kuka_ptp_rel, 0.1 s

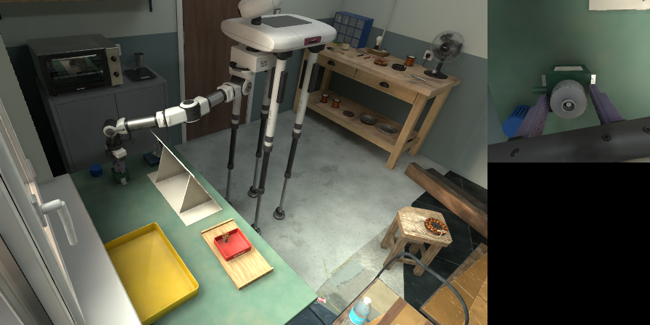R joints -15 85 99 43 87 80 142, 922 -82 76, -1 0 -100, -16 99 0, 60. Torso joints 656. Base. Camera 1295 1166 1039, -56 -57 -59, -75 65 9

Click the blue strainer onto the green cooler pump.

PTP_REL {A1 -0.33, A2 0.68, A3 -0.21, A4 0.73, A5 -0.19, A6 0.58, A7 0.68}
